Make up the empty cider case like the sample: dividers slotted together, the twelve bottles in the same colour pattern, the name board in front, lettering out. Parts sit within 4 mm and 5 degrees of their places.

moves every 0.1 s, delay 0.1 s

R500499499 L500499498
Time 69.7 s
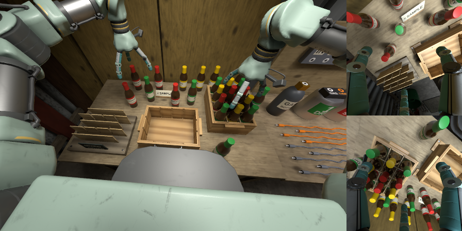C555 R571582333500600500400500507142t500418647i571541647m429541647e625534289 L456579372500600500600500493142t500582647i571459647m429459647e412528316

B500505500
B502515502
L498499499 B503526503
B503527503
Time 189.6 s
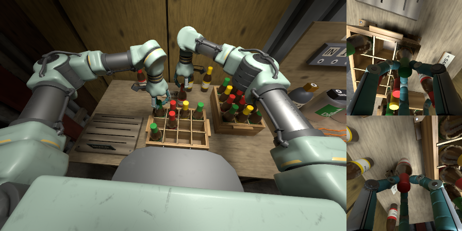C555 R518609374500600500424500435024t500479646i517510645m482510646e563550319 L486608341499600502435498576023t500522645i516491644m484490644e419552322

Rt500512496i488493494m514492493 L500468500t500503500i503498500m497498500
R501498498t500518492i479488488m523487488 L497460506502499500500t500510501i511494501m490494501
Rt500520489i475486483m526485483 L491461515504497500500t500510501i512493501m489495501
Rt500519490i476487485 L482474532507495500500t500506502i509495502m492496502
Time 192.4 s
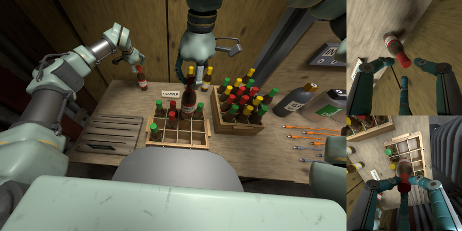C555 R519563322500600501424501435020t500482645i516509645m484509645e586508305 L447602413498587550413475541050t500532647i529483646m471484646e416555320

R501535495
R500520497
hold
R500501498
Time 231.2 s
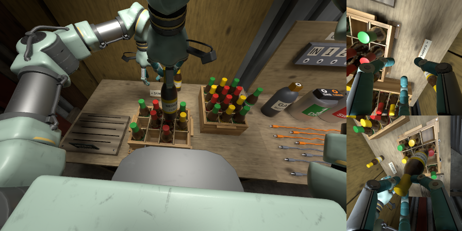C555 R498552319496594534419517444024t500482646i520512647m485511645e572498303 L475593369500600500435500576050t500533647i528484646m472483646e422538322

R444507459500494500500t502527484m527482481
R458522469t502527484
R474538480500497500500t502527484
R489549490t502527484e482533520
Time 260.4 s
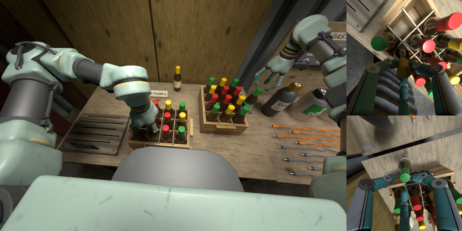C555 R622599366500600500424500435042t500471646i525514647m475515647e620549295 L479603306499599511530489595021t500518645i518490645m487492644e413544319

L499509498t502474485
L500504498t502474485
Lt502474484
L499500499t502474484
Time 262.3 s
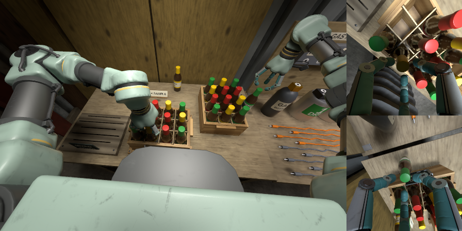C555 R622599366500600500424500435042t500471646i525514647m475515647e620549295 L479603305500599512530489595047t500531646i529484646m475485646e413544319

L506465519502494498500t500501500
L511471538505489496500
L515479555506484494500
L517485565508482493500
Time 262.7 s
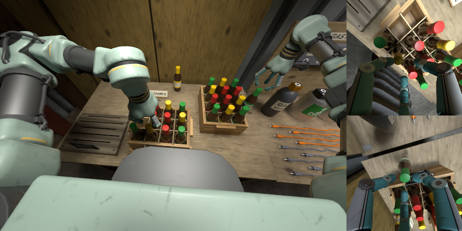C555 R622599366500600500424500435042t500471646i525514647m475515647e619549295 L481592310501599513525487596050t500532646i529483647m472484646e413537319

L518490569508481492500
L518494570509481492500
L518497570509481491500
L518498569509481491500
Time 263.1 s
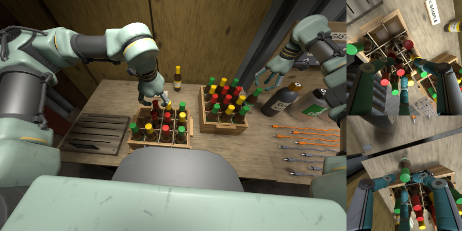C555 R622599366500600500424500435042t500471646i525514647m475515647e620549295 L487588331505597522504478597049t500533646i529484647m472484646e414536319

L518499570508481490500
L519499570508481489500
L518499570508481489500
L519500570508482489500
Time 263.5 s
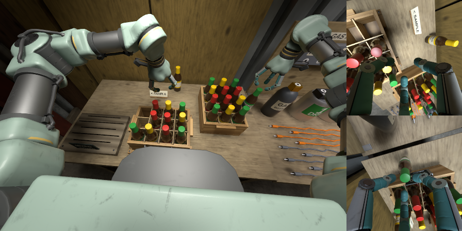C555 R622599366500600500424500435042t500471646i525514647m475515647e620549295 L493588354509595531481471594049t500533646i529484647m472484646e419539321

L519500570508482488500
L519502570508482488500
L518507569508482488500
L518513567507483488500
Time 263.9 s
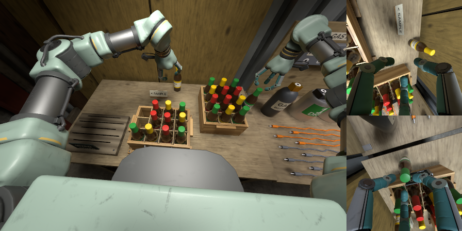C555 R622599366500600500424500435042t500471646i525514647m475515647e620549295 L499588377513590541459467585049t500533646i529484647m472484646e428544324

L518521565507484488500
L517529562506485488500
L515533553506487489500e545528502
L511532542505489491500e540523500
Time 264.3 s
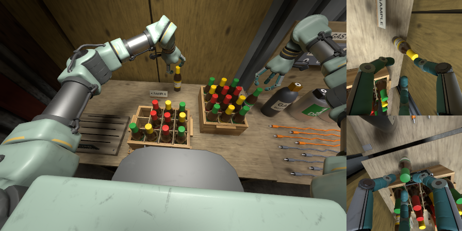C555 R622599366500600500424500435042t500471646i525514647m475515647e620549295 L505594399516586549441469574049t500533646i529484647m472484646e441552326

L507524527504492494500
L504513514
hold
L500500500501500499500
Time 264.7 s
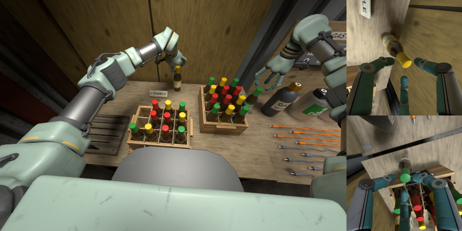C555 R622599365500600500424500435042t500471646i525514647m475515647e619549295 L508602411517582554431471566049t500533646i529484647m472484646e450557326

L499499498
hold
L499501499
L502509504500500499500
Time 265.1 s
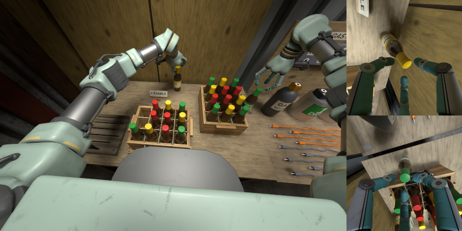C555 R622599366500600500424500435042t500471646i525514647m475515647e620549295 L509603411518582555431471566049t500533646i529484647m472484646e451558326

L505518509
L507523513
L506522513
L503515508
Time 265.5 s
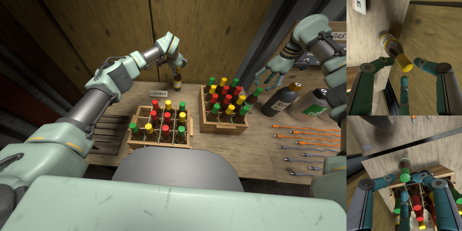C555 R622599366500600500424500435042t500471646i525514647m475515647e620549295 L510607414518582554431472566049t500533646i529484647m472484646e456560326

hold
hold
hold
hold
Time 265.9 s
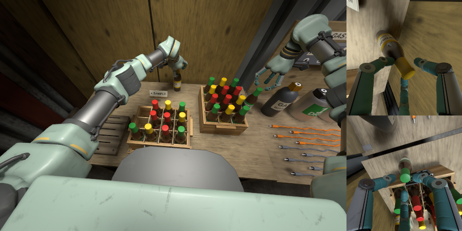C555 R622599366500600500424500435042t500471646i525514647m475515647e619549295 L511611417518582554431471566049t500533646i529484647m472484646e461561325

hold
hold
hold
L497498496
hold
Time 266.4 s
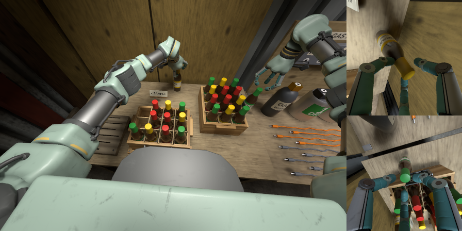C555 R622599366500600500424500435042t500471646i525514647m475515647e619549295 L511611417518582555431471566049t500533646i529484647m472484646e461561325

hold
hold
hold
Lt500495500i495503500m504503500
Lt500488500i489506500m510506500
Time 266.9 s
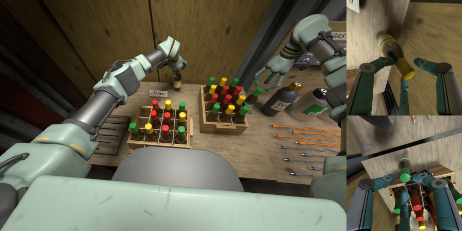C555 R622599366500600500424500435042t500471646i525514647m475515647e620549295 L511611416518582555431471566049t500533646i529484647m472484646e460562325

Li489506499m510506500
Lt500495500i495503499m505503500
Lt500499498i495503496m503502497
Li496503497m502501497
